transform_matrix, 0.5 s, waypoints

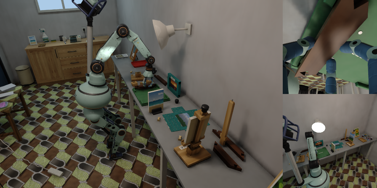R 382 -108 848, -19 -8 -98, 3 -100 8, 39, tips 0 -35 146, 19 15 144, -20 14 144. Base. Camera -124 -1602 1655, 25 83 -49, 95 -31 -4
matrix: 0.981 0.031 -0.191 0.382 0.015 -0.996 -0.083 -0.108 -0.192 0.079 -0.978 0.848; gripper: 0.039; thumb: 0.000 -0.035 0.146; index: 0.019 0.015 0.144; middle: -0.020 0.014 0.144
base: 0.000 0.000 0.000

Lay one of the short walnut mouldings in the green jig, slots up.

matrix: 0.994 0.016 -0.112 0.380 0.007 -0.997 -0.078 -0.105 -0.113 0.077 -0.991 0.838; gripper: 0.025; thumb: 0.000 -0.024 0.143; index: 0.018 0.009 0.142; middle: -0.019 0.007 0.142
